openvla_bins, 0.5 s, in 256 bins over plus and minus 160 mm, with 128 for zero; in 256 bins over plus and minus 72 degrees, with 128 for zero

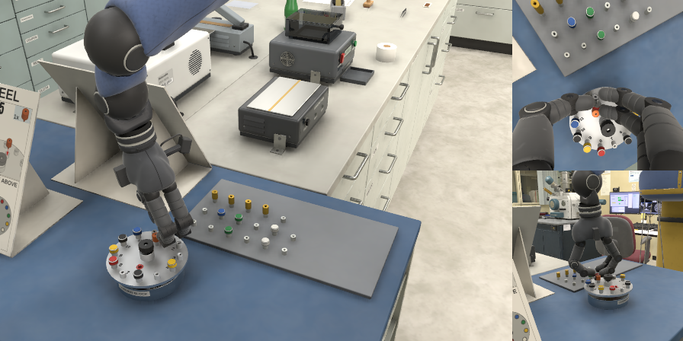R -152 107 922, 18 84 51, 53 36 -77, 5, tips 0 -16 159, 15 10 160, -15 13 161. Base. Camera 659, 0 -84 -55

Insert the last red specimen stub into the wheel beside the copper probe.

128 119 122 128 128 128 5 128 128 128 128 128 128 128 128 128 128 128 128
